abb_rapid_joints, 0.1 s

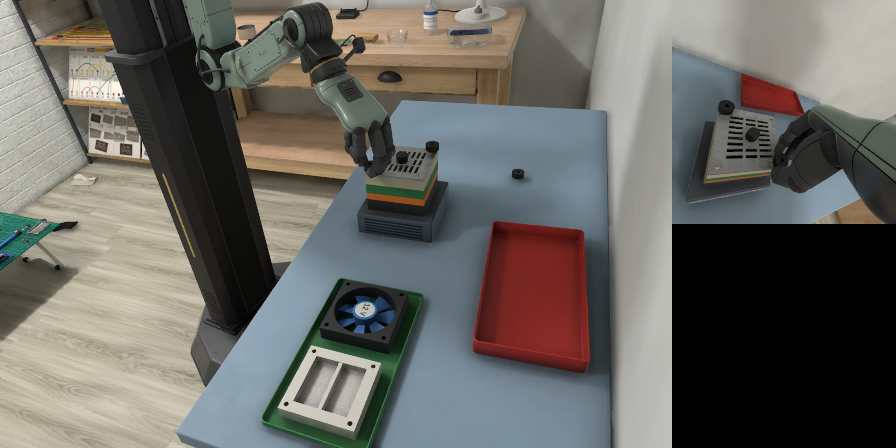R joints 15 -11 128 -6 -81 9, 470 -109 151, -1 0 -100, 90 -43 -1, 22, tips 20 36 149, 31 76 150, 8 78 150, -13 48 80. Torso joints 770. Camera 876 -818 623, -46 66 -60, 86 50 -12
MoveAbsJ [15.3,-10.7,128.0,-6.2,-81.3,9.3], vmax, fine, tool0;
g_MoveTo 21.8;
Set_thumb [19.9,36.3,149.1];
Set_index [31.0,76.4,150.2];
Set_middle [7.8,78.0,150.2];
Set_ring [-13.3,48.1,79.8];
Set_torso [770.4];

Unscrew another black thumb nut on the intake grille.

MoveAbsJ [9.7,-10.2,127.4,-16.9,-83.9,25.9], vmax, fine, tool0;
g_MoveTo 3.4;
Set_thumb [19.8,41.4,148.1];
Set_index [30.4,72.1,149.7];
Set_middle [7.8,74.5,150.1];
Set_ring [-13.4,48.1,80.1];
